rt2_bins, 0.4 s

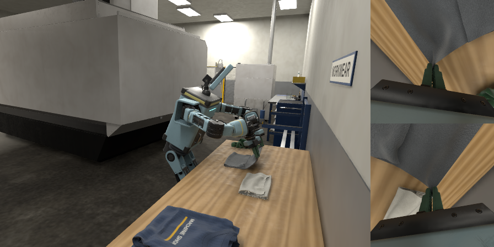R 543 -180 914, 41 0 -91, 63 72 29, 5. L 543 88 917, 42 0 -91, -64 70 -30, 4. Base. Camera 701 -1794 1449, -39 90 -20, 91 40 2

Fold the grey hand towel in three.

0 120 128 132 129 116 128 239 120 128 132 128 114 127 255 128 128 128
